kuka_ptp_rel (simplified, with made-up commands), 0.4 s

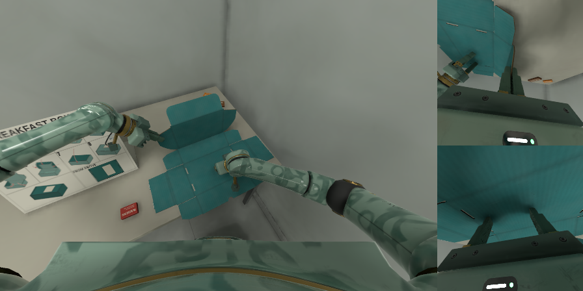R joints 41 22 -74 99 43 -85 77, 441 -28 18, 44 18 -88, -37 93 1, 80. L joints 55 61 -64 106 99 -61 -12, 489 232 156, 29 -50 -82, 89 45 4, 2. Torso joints 364. Base. Head 0 54. Camera 127 0 611, 58 0 -81, 0 -100 0

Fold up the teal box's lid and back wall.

R: GRIP(80.0)
L: PTP_REL {A1 -2.23, A2 3.56, A3 -0.17, A4 11.15, A5 -14.53, A6 3.46, A7 9.24}
L: GRIP(0.0)
